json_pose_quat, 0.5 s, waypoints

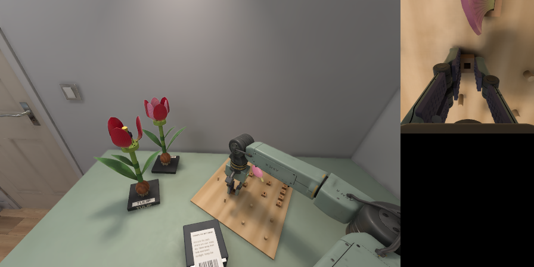R 706 -18 28, 0 -1 -100, -39 -92 1, 18. Base. Head 14 31. Camera 243 22 591, 83 21 -52, 24 -97 0
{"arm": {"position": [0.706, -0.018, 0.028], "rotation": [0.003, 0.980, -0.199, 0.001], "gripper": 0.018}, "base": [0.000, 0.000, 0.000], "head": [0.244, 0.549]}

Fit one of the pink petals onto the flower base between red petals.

{"arm": {"position": [0.744, -0.036, 0.028], "rotation": [0.006, 0.917, -0.400, 0.002], "gripper": 0.010}, "head": [0.242, 0.549]}
